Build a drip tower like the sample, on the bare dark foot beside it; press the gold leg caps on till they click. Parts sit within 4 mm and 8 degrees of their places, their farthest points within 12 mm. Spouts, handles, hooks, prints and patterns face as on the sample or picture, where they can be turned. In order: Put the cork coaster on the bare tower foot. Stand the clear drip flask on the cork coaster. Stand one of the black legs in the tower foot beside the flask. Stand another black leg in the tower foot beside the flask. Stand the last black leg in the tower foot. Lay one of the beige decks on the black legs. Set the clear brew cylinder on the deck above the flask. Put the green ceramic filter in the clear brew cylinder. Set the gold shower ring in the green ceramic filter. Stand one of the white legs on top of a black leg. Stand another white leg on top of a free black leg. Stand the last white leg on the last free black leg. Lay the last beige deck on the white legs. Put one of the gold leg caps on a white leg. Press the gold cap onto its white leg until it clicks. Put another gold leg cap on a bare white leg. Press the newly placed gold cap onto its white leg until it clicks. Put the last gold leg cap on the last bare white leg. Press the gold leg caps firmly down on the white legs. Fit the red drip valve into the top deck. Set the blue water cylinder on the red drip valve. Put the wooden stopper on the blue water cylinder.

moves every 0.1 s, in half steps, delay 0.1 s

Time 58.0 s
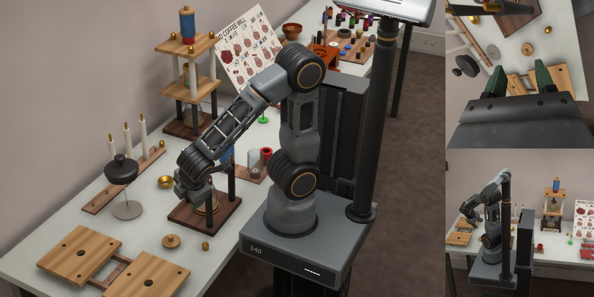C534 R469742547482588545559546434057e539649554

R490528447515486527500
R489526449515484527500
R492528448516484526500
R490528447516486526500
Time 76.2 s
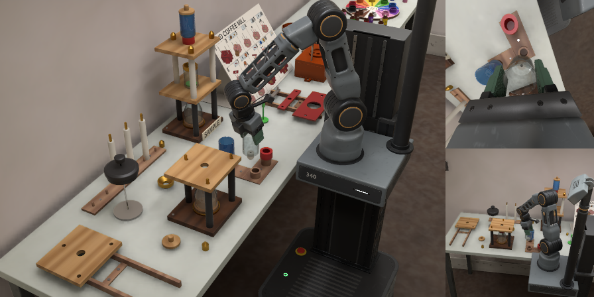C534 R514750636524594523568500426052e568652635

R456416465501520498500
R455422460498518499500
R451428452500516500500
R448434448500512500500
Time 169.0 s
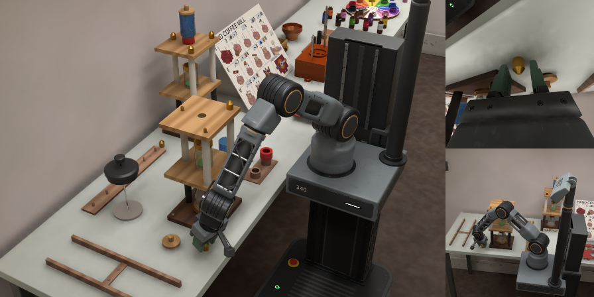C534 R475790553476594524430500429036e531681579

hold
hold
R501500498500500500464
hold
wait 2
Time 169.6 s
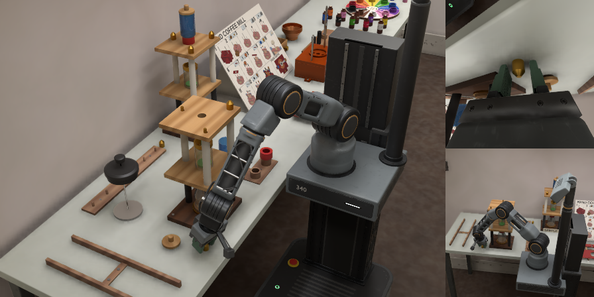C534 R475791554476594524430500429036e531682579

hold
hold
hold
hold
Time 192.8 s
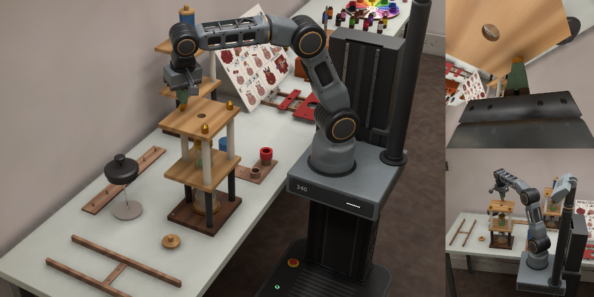C534 R463695601490598514413498450000e550655614

R494550501
R493554503
R492556502
R490558500
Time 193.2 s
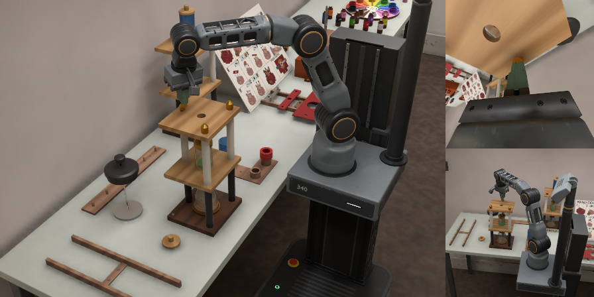C534 R464696601489598514414498450000e550655614

hold
hold
hold
hold
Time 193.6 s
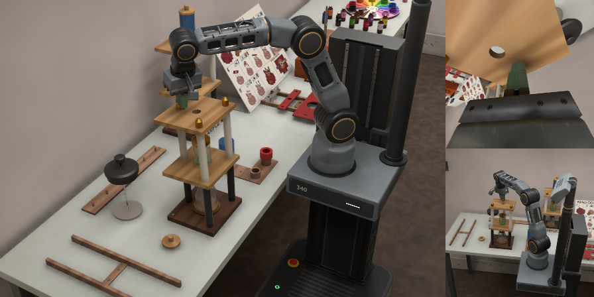C534 R463699601490598514413498450000e550655614

R495536504
R495540504
R494544501
R494546501
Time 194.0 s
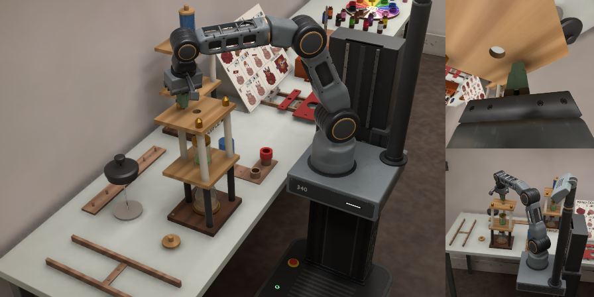C534 R463699601489598515413498450000e550655614

hold
hold
R494538501
R496530502
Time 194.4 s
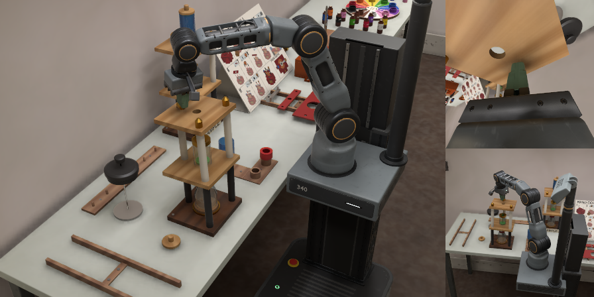C534 R463699601489598515413498450000e550655614

R497520501
R497510501
R500500500
R500488500498500499536
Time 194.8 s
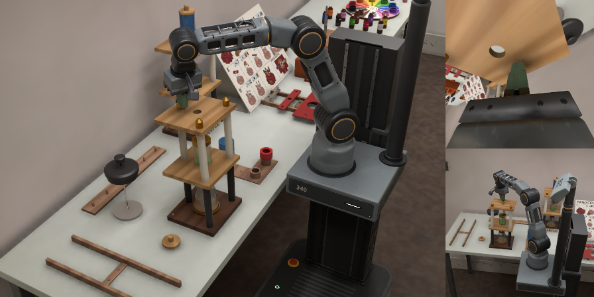C534 R463699601491598515413500450000e550655614

R499482502497500498500
R495482504495500497500
R488486504487500494500
R486486507481500489500
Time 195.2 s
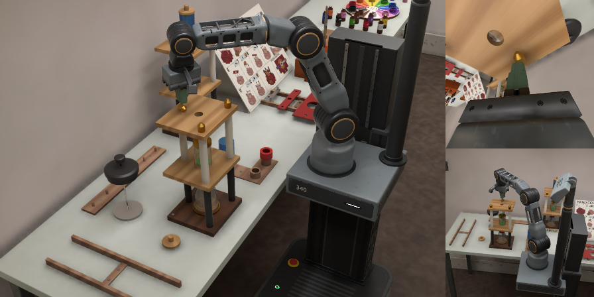C534 R462695602493599511413500450000e549655614

R487488508482500490500
R491492503488500492500
R496496499
R499500502498500499500
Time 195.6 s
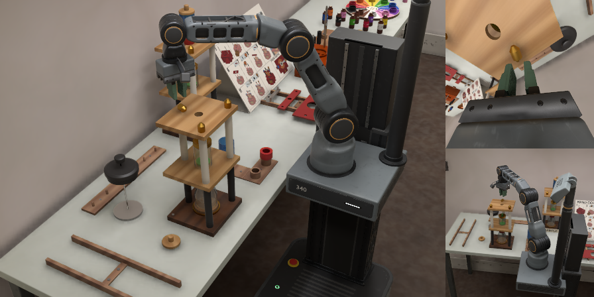C534 R460693603500600500413500450023e543658616

hold
hold
R498502499
hold
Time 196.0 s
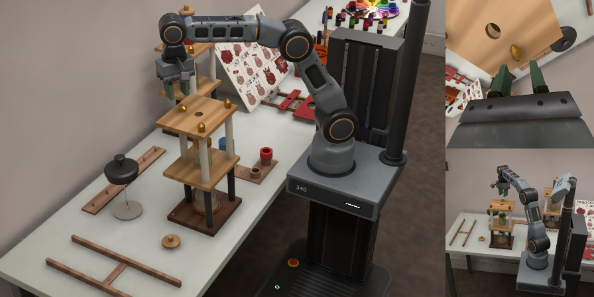C534 R460693603500600500413500450036e543658616

hold
hold
R508506491500494500500
R517514482500488500500
R521518476500486500500
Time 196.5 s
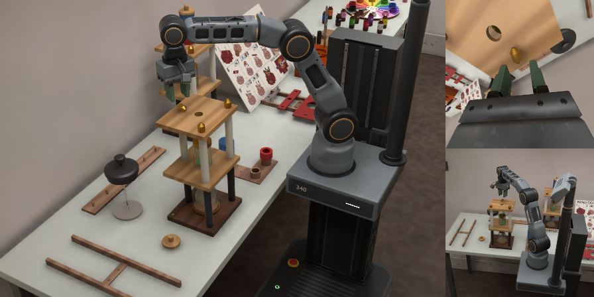C534 R461694602500600500415500447036e543658616

R521522476500486500500
R516528484500490500500
R507534493
R501530498
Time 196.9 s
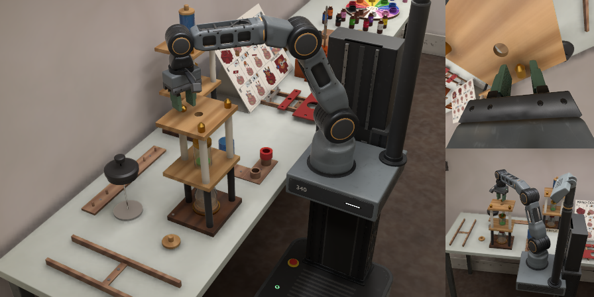C534 R465699597500600500420500440036e548656615

R500522500
R500510500
hold
R500500500500500500464
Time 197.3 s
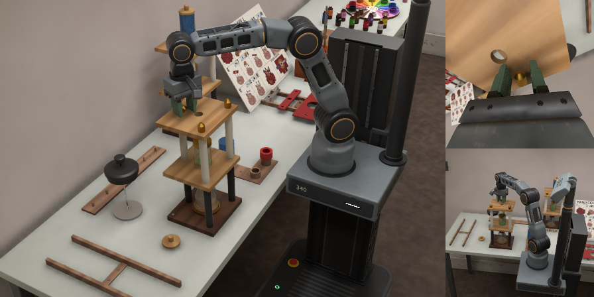C534 R465703597500600500420500440036e548656615

hold
hold
hold
hold
hold
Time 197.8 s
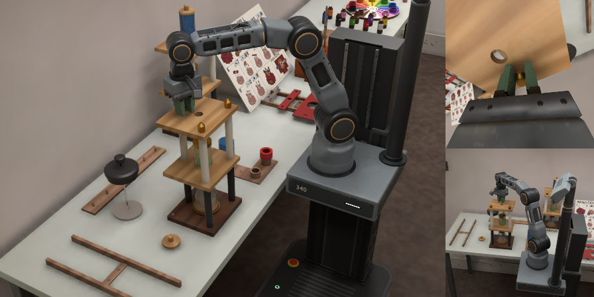C534 R465703597500600500420500440020e548656615

hold
hold
R500486500
R500472500497502501500
R501474498488506499500
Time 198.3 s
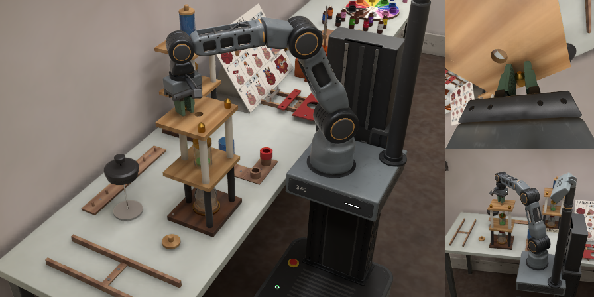C534 R465702597500600500420500440019e548656615

R501482498481512499500
R504484501475516498500
R508486503471518497500
R509486504468518497500
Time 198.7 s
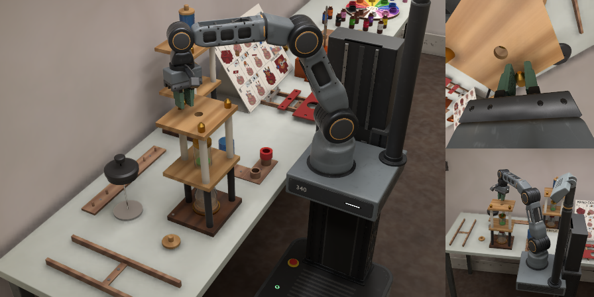C534 R465697597500599487415493448019e549655617

R508486506468520497500
R510488507468520497500
R509490508470518499500
R509490508470518499500
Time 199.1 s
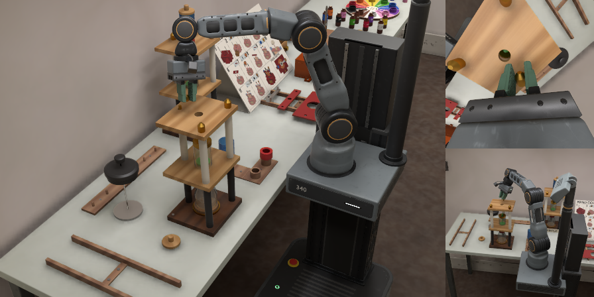C534 R467694598498593463408483464019e553653620

R509492508470518499500
R509494511468520497500
R508494513468520497500
R508494513470518499500
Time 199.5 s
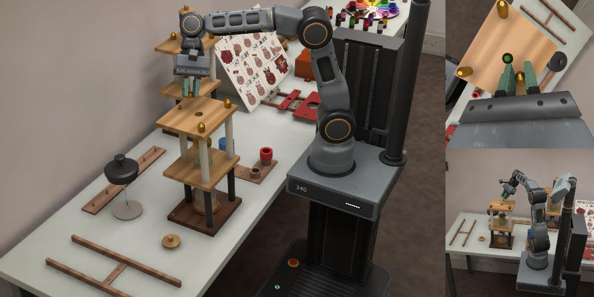C534 R469692600492581442404478483019e558652623

R508494513470518499500
R505494513470518499500
R505496513468518497500
R504498515468516497500
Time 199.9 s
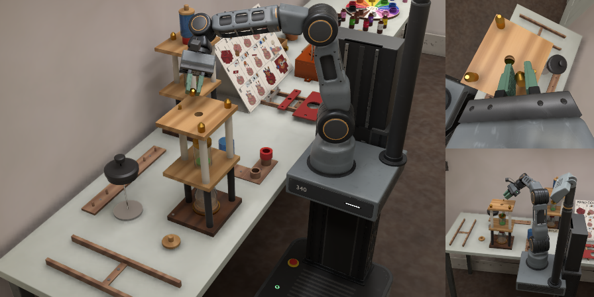C534 R471691603483565426403477502019e563651625

R504498515468516500500
R504498515468518500500
R501500516468518497500
R500502517468516497500
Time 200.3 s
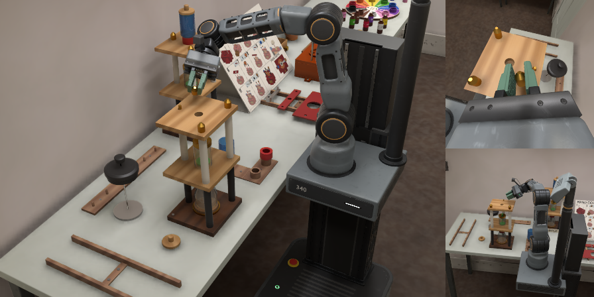C534 R472690607472545415404480521019e566650625

R500506514468516497500
R501508513468518497500
R501508513468518497500
R504508512470516499500
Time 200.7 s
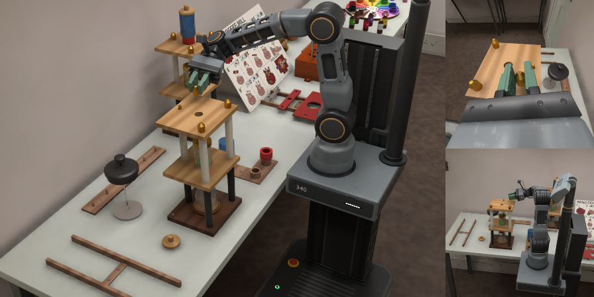C534 R472692610461524411408489537019e566650626

R506510509472516498500
R507508505477512499500
R505508503484508499500
R502506504
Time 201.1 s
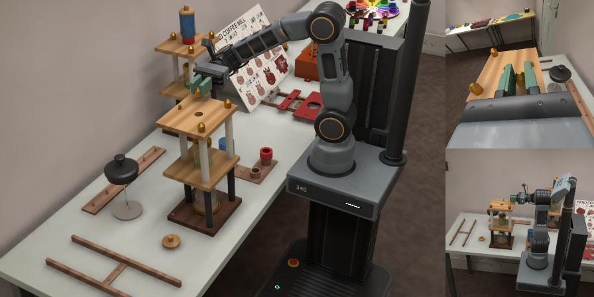C534 R473693612451505413413499549019e567650627

hold
hold
hold
R501508498
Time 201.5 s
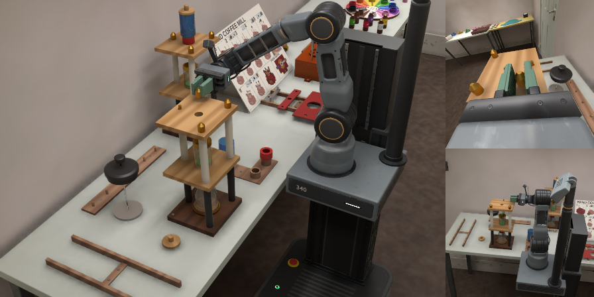C534 R474694613450503414414501550019e566650627

R503516499
R501518498498500499500
R500514500
hold
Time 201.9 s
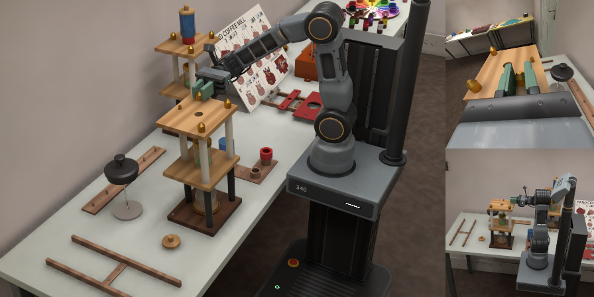C534 R474697613450503414414502550019e565650627

hold
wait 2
R500502500500500500517
hold
hold
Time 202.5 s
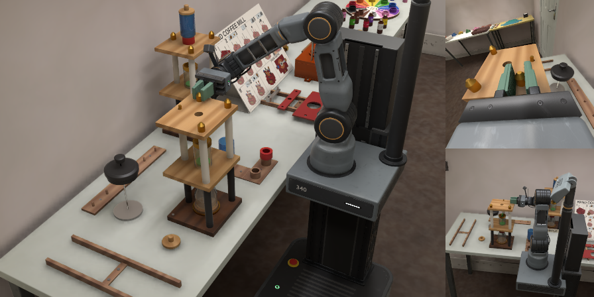C534 R474698613450503414414502550020e565650628

hold
hold
hold
R500492500
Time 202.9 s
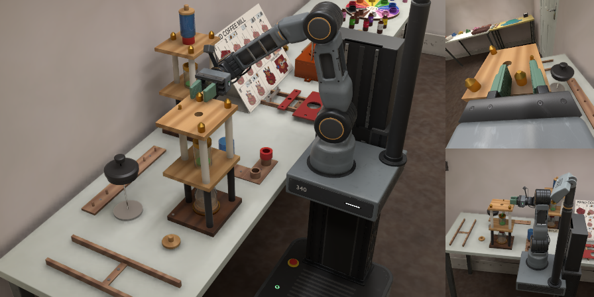C534 R474698613450503414414502550036e565650628

R500480500503500499500
R499476497508500496500
R498482496516498491500
R496486495523498487500
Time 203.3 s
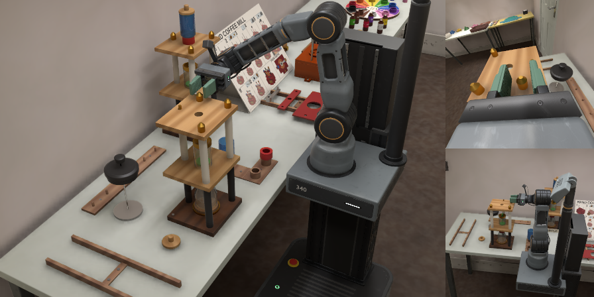C534 R474694612450508414414502550036e567650627

R496484492530500484500
R495484489531500483500
R495484489531500483500
R492486490531498483500
